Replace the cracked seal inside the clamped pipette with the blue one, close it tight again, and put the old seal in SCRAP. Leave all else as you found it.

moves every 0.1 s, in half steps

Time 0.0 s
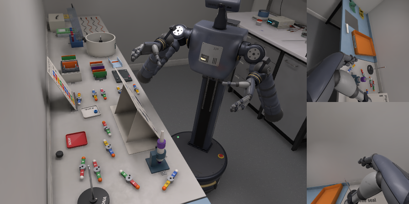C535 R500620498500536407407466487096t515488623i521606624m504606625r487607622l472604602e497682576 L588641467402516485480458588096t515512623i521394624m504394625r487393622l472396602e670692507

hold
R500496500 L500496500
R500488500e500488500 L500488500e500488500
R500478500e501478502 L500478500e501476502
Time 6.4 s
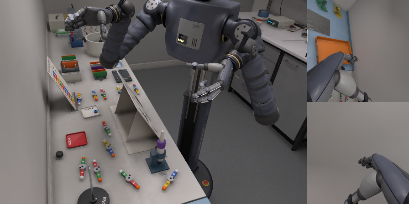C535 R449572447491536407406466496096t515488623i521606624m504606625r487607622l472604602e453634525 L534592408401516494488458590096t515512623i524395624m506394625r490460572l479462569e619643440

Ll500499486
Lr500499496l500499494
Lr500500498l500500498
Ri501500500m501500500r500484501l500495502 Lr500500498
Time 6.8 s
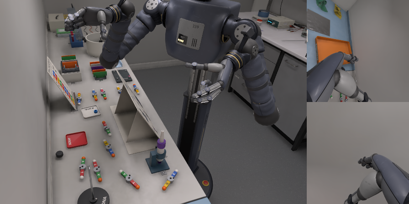C535 R449572447491536407406466496096t515488623i521606624m504606625r487606622l472604602e453634525 L534592408401516494488458590096t515512623i524395624m506394625r490460568l479461560e619643440

Ri502500500r500456492l502471507 Lr500500499
Rm502500500r502437465l506442492
Ri502500500r503451448l507441464
Rr502477456l505465455 Lr500500499
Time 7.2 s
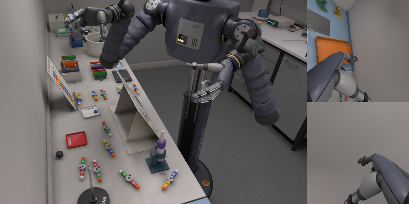C535 R449572447491536407406466496096t515488623i523605624m506606625r490540581l479540584e453634525 L534592408401516494488458590096t515512623i524395624m506394625r490460567l479461560e619643440

Rl501491465
Rr500500495l500500488
Rt500502501i500496501m500498500r500501496l501501494 L500500500t500498501i500504501m500502500
R496502498501498504500t500510501i500486501m500489500 L501512487494500499500t500490501i500514501m500511500
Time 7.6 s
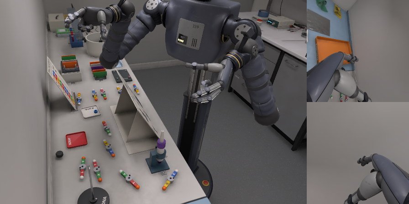C535 R449572447491536407406465496096t515489623i524603625m506605625r490540568l479539561e453634525 L534592407401516494488458590096t515511623i524397625m506395625r490460566l479461560e619643440

R493502493502496511500t500511501i500486501m500488500 L502528470491502497500t500489501i500514501m500512500
R491506489505492518500t500513501i500489500m500488500r500500499 L502548453483504492500t500486501i500511500m500512500
R488508486507490524500t500512500i500490500m500488500 L502562441474506486500t500488500i500510500m500512500
R488512486510488529500t500513500i500489500m500488500 L501570444469506482500t500487500i500511500m500512500
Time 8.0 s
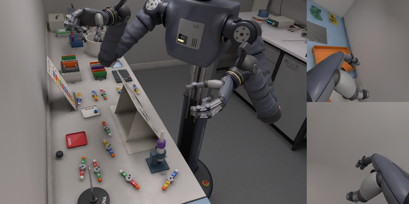C535 R447573444491539408413452488068t515505625i524586626m506589625r490540566l479539559e450634530 L534604397403523495489473596067t515495625i524414626m506411625r490460566l479461560e625646447

R493514486510486529500t500512500i500489500m500488500 L500570452470508479500t500488500i500511500m500512500
R496518486510486529500t500512500i500489500m500488500 L497564466471508478500t500498500i500501500m500505500
R499520488512486528500t500511500i500489500m500488500 L496560479473508477500t500486499i499506499m500507499r500500498l500499498
R501522490512486526500t500509500i500494500m500495500e476486540 L493556490473510477500t500497500i500504500m500505500r499500500l500500499
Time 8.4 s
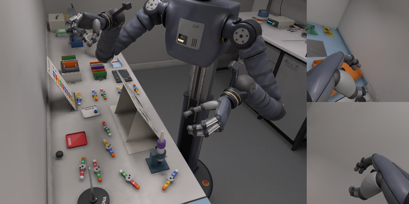C535 R446577442492545411427436475039t515519625i524572626m506574625r490540566l479539559e446633539 L533618390407538495493496600047t515483624i523422625m506421625r490460565l479461559e632646452

R503522491512486526500t500502500i500496500m500495500e476484540 L492552498473512474500t500497500
R507524493512486526500t500503500m500497500 L493548507475512473500t500493499i500504500m500504500
R510524493512486526500t500503499i500496499m500497499 L490544514478514474500t501478495i499511498m500510497r500499498l501499498
R513526494511484524500t500501500i500499500m500498500 L488542522478514474500t499500500i500499500m501500500r501500500l501500501e522484493
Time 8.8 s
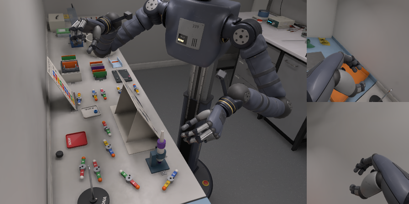C535 R448583440492551415444427461032t515523624i524569625m506570625r490540566l479539559e441630546 L532629392416554495504515599025t516470622i523430625m506429624r490460565l479461558e637644453

R514528493513484523500t500501500 L489542527480514473500t500507501m500497501e520484494
R516530494514484522500 L488540532480516473500
R517530496512484521500t500501500 L486536536481518472500i500498500
R519532497512484521500 L484534542484518472500
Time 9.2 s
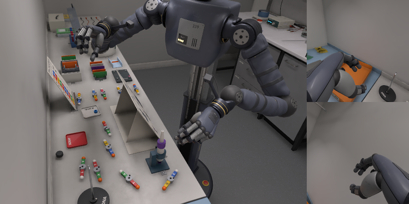C535 R452590439493558419462423449031t515523624i524570626m506570625r490540566l479539559e438627552 L529638399428570496521527594042t515482624i524424625m506424625r490460566l479461560e640641451

R521532496513484520500 L485532546484518472500
R522532497513484520500 L484534549484520472500
R523534499513484520500 L483534550487522473500
R525534498515482519500 L482530553488522472500
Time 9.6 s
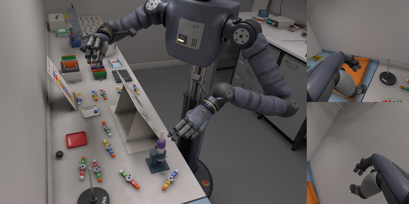C535 R456597438492565424481425437031t515523624i524570626m506570625r490540566l479539559e436623555 L526646410444583497541531586042t515482624i523424625m506424625r490460566l479461560e640639449

R525536498514482517500 L484530556490520471500
R526538499514482517500 L483530557490522471500
R526538499514482517500 L481530558490522471500
R526536499513482516500 L482528560493522471500
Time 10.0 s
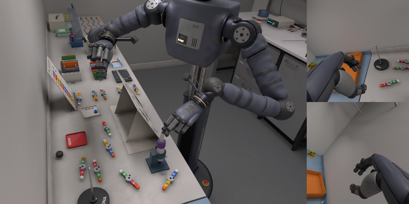C535 R462606438493571430499430428031t515523624i524570626m506570625r490540566l479539559e433619557 L523653423463593497560526576042t515482624i523424625m506424625r490460566l479461560e635640445

R529538500513482516500 L482528560495524470500
R530540502514482514500 L482528560497524471500
R529538500514482514500 L482528560497524471500
R529538500514480514500e490476492 L484528559497522471500
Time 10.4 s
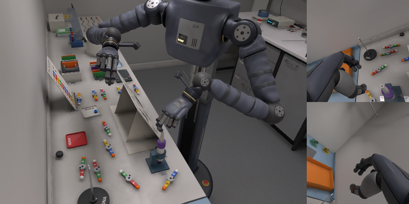C535 R468615438494578437517439423031t515523624i524570626m506570625r490540566l479539559e432615556 L521660436484599499577513563042t515482624i523424625m506424625r490460566l479461560e624642442

R532538501513480513500e490478492 L484528556498522472500
R526530502511486509500 L485522546502518477500
R518522502507490507500 L489514534501512483500
R510512501504494502500 L495508518501508490500
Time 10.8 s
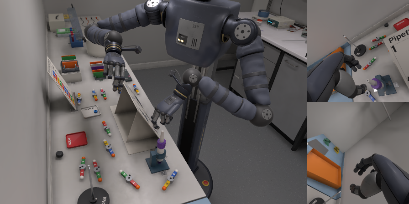C535 R473621439494581442529446421031t515523624i524570626m506570625r490540566l479539559e431612554 L518664445500600499585501553042t515482624i523424625m506424625r490460566l479461560e614645440

R504504499
hold
hold
L501520502500504500500
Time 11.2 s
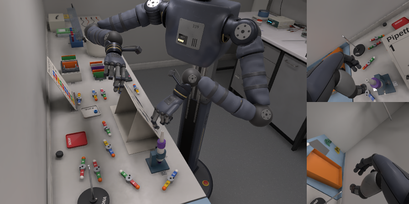C535 R474621439495582443529446421031t515523624i524570626m506570625r490540566l479539559e431612554 L518665445500600500585500552042t515482624i523424625m506424625r490460566l479461560e613645440

L501544502500508500500
L504568502500516500500
L504582502500522500500
L504582502501528502500e534488501
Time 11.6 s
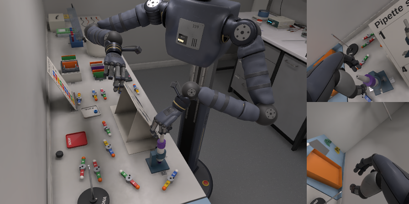C535 R474621439495582442529446421031t515523624i524570626m506570625r490540566l479539559e431612554 L519680445501600500591499540042t515482624i523424625m506424625r490460566l479461560e619645443

L503572501501532502500
L503556501500536500500
L501538502500540500500
L500520500501562502500
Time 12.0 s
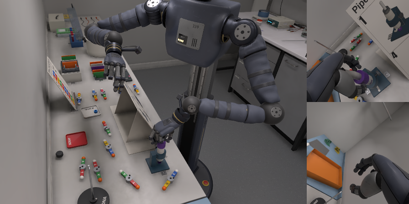C535 R474621439495582442529446421031t515523624i524570626m506570625r490540566l479539559e431612554 L519691446501600500599499511042t515482624i523424625m506424625r490460566l479461560e623641440

L500506500501584502500
L501498497501592502500
L499496498501592502500e454430430
L499498498500594500500e439440440
